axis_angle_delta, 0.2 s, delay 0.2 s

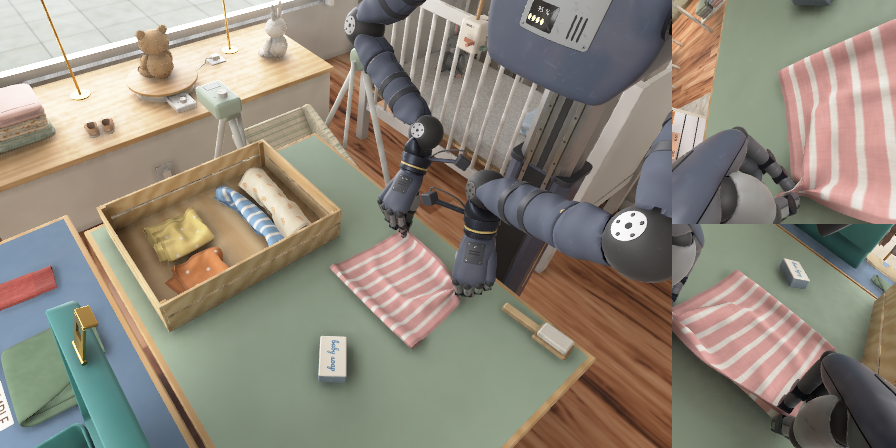R 270 -101 834, -8 15 -99, 99 15 -6, 0, tips 13 42 125, 16 53 126, 6 45 63, -10 43 56, -22 42 51. L 287 84 833, -27 3 -96, -84 -50 22, 0, tips 16 -40 124, 17 -55 124, 7 -45 63, -10 -43 57, -22 -42 52. Base. Camera 870 332 1604, -46 -51 -72, -77 64 3

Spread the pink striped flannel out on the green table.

right position: -0.7 0.1 -0.5; rotation: -0.83 0.55 -0.09 0.3; gripper: 0.0; thumb: 0.4 2.0 -0.8; index: 0.5 -2.3 -1.0; middle: 0.0 0.0 0.0; ring: 0.0 0.0 0.0; little: 0.1 -0.1 0.1
left position: -0.7 0.3 -0.5; thumb: 0.0 -0.6 -0.2; index: 0.1 0.6 -0.2; middle: 0.0 0.0 0.0; ring: 0.0 0.0 0.0; little: 0.0 0.0 -0.1
base: 0.0 0.0 0.0
